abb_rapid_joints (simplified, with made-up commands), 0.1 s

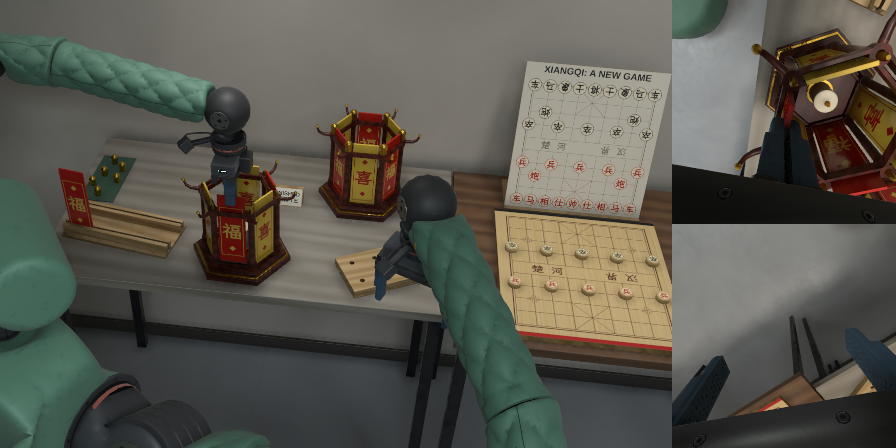R joints 150 79 -121 127 -65 106 -131, 499 -434 299, 0 0 -100, 0 100 0, 110. L joints 119 35 -105 114 113 -83 7, 657 52 213, 0 0 -100, 92 39 0, 3. Torso joints 462. Base. Camera -432 -790 1256, 68 37 -63, 51 -86 4
T_ROB_R: MoveAbsJ [150.4,78.9,-121.2,127.4,-64.5,106.2,-131.0], v10, fine, tool0;
T_ROB_R: g_MoveTo 110.0;
T_ROB_L: MoveAbsJ [119.2,35.2,-104.7,113.5,112.6,-83.2,6.8], v10, fine, tool0;
T_ROB_L: g_MoveTo 2.8;
Set_torso [461.6];
Set_base [0.0,0.0,0.0];

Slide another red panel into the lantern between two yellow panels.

T_ROB_L: MoveAbsJ [118.9,35.2,-104.8,113.6,112.3,-83.0,6.9], v40, fine, tool0;
T_ROB_L: g_MoveTo 0.3;
Set_base [0.0,-0.1,0.0];
